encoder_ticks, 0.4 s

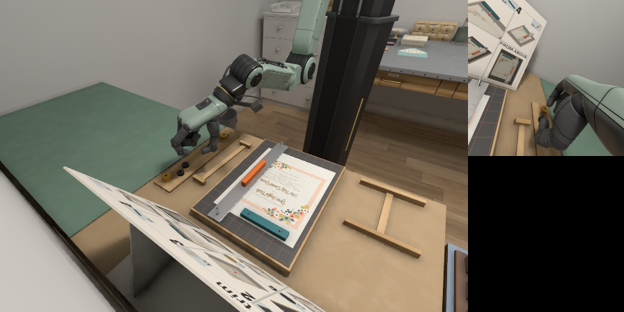R joints -27 10 100 -21 -62 26, 650 236 82, 26 3 -96, 96 5 27, 17, tips 22 31 128, 23 82 130, 8 52 90, -13 48 80. Torso joints 666. Base. Camera 749 751 476, -31 -72 -62, -91 41 -4
1736,2162,3188,1808,1343,2347,17,22,31,128,23,82,130,8,52,90,-13,48,80,666,0,0,2048

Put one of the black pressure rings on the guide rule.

1715,2220,3105,1687,1257,2566,17,22,31,128,23,82,130,8,52,90,-13,48,80,666,0,0,2048
